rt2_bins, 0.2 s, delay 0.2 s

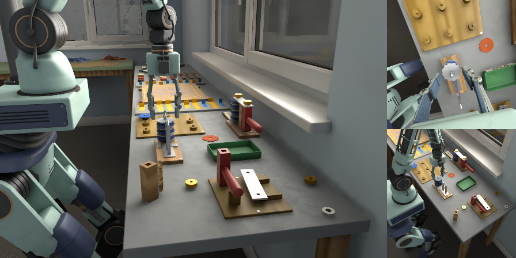R 332 114 109, 0 0 -100, 100 0 0, 63. Base. Camera 268 -857 384, 15 93 -33, 99 -16 -1

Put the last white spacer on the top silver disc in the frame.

0 146 102 137 128 128 128 190 128 128 128
